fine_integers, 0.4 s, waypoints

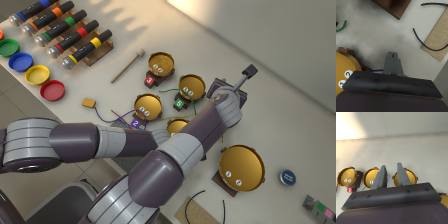R 806 -127 202, 73 23 -64, 30 -95 0, 30. L 568 -206 17, 21 -38 -90, -87 -48 0, 2. Camera 401 -199 749, 34 22 -91, 71 -69 10
80612,-12749,20200,-27061,-4124,-12669,3024,56783,-20560,1691,24628,-14494,5611,208

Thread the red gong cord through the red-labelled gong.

80547,-12774,20279,-27061,-4124,-12675,3024,53043,-20772,2244,22481,-17052,4974,0
